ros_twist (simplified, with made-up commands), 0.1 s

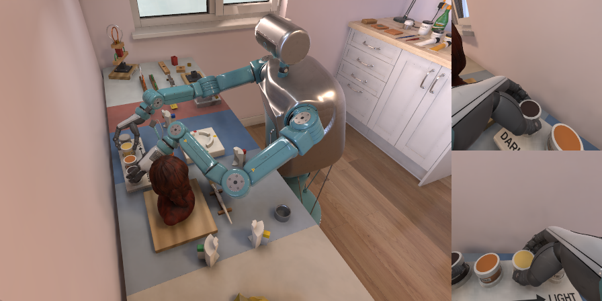R 780 56 65, 7 62 -78, 99 -11 0, 40, tips 15 18 124, 21 74 125, 4 72 125. L 737 201 66, 70 -20 -68, -28 -96 -1, 40, tips 16 -18 124, 21 -73 125, 5 -72 125. Base. Camera 513 898 759, -12 -74 -66, -99 14 2

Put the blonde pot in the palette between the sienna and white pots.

right_twist: {linear: {x: 0.000, y: 0.001, z: -0.027}, angular: {x: 0.00, y: 0.00, z: 0.00}}
right_gripper: {position: 0.026}
right_thumb: {thumb_x: 0.000, thumb_y: 0.000, thumb_z: 0.000}
right_index: {index_x: 0.000, index_y: 0.000, index_z: 0.000}
right_middle: {middle_x: 0.000, middle_y: 0.000, middle_z: 0.000}
left_twist: {linear: {x: 0.000, y: -0.003, z: -0.020}, angular: {x: 0.00, y: 0.00, z: 0.00}}
left_gripper: {position: 0.025}
left_thumb: {thumb_x: 0.000, thumb_y: 0.000, thumb_z: 0.000}
left_index: {index_x: 0.000, index_y: 0.000, index_z: 0.000}
left_middle: {middle_x: 0.000, middle_y: 0.000, middle_z: 0.000}
cmd_vel: {linear: {x: 0.000, y: 0.000}, angular: {z: 0.00}}
